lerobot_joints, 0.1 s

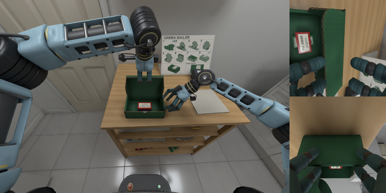R joints 66 56 -67 102 -73 69 38, 477 -126 75, 0 63 -78, -100 0 0, 60, tips 19 -38 131, 19 38 131, -19 38 131, -19 -38 131. L joints 113 16 -90 92 -95 89 76, 521 1 242, 48 1 -88, 88 0 48, 33, tips 19 25 109, 19 -25 110, -19 -25 109, -19 25 110. Torso joints 661. Base. Head 0 47. Camera 131 -1 501, 68 0 -73, 0 -100 0
{"right_j1.pos": 65.8, "right_j2.pos": 56.1, "right_j3.pos": -67.5, "right_j4.pos": 101.7, "right_j5.pos": -72.6, "right_j6.pos": 69.0, "right_j7.pos": 37.7, "right_grip.pos": 54, "right_thumb_x.pos": 18.6, "right_thumb_y.pos": -38.2, "right_thumb_z.pos": 131.2, "right_index_x.pos": 18.6, "right_index_y.pos": 38.0, "right_index_z.pos": 131.3, "right_middle_x.pos": -18.6, "right_middle_y.pos": 38.1, "right_middle_z.pos": 131.1, "right_ring_x.pos": -18.6, "right_ring_y.pos": -37.6, "right_ring_z.pos": 130.9, "left_j1.pos": 113.3, "left_j2.pos": 16.3, "left_j3.pos": -90.3, "left_j4.pos": 91.7, "left_j5.pos": -95.1, "left_j6.pos": 89.0, "left_j7.pos": 75.7, "left_grip.pos": 30, "left_thumb_x.pos": 18.6, "left_thumb_y.pos": 24.8, "left_thumb_z.pos": 109.0, "left_index_x.pos": 18.6, "left_index_y.pos": -24.7, "left_index_z.pos": 109.6, "left_middle_x.pos": -18.6, "left_middle_y.pos": -24.8, "left_middle_z.pos": 109.4, "left_ring_x.pos": -18.6, "left_ring_y.pos": 24.5, "left_ring_z.pos": 109.6, "t1.pos": 661.1, "forward.pos": 0.0, "left.pos": 0.0, "turn_left.pos": 0.0, "pan.pos": -0.1, "tilt.pos": 47.0}

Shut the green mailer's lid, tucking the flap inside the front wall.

{"right_j1.pos": 65.6, "right_j2.pos": 55.8, "right_j3.pos": -68.2, "right_j4.pos": 101.7, "right_j5.pos": -73.9, "right_j6.pos": 68.7, "right_j7.pos": 37.9, "right_grip.pos": 54, "right_thumb_x.pos": 18.6, "right_thumb_y.pos": -38.4, "right_thumb_z.pos": 131.2, "right_index_x.pos": 18.6, "right_index_y.pos": 38.3, "right_index_z.pos": 131.3, "right_middle_x.pos": -18.6, "right_middle_y.pos": 44.4, "right_middle_z.pos": 132.1, "right_ring_x.pos": -18.6, "right_ring_y.pos": -39.4, "right_ring_z.pos": 132.0, "left_j1.pos": 111.5, "left_j2.pos": 9.1, "left_j3.pos": -88.3, "left_j4.pos": 73.4, "left_j5.pos": -87.3, "left_j6.pos": 93.2, "left_j7.pos": 64.6, "left_grip.pos": 30, "left_thumb_x.pos": 18.6, "left_thumb_y.pos": 25.3, "left_thumb_z.pos": 109.0, "left_index_x.pos": 18.6, "left_index_y.pos": -25.2, "left_index_z.pos": 109.5, "left_middle_x.pos": -18.6, "left_middle_y.pos": -25.2, "left_middle_z.pos": 109.4, "left_ring_x.pos": -18.6, "left_ring_y.pos": 24.9, "left_ring_z.pos": 109.5, "t1.pos": 660.3, "forward.pos": 0.0, "left.pos": 0.0, "turn_left.pos": 0.0, "pan.pos": 0.0, "tilt.pos": 47.0}
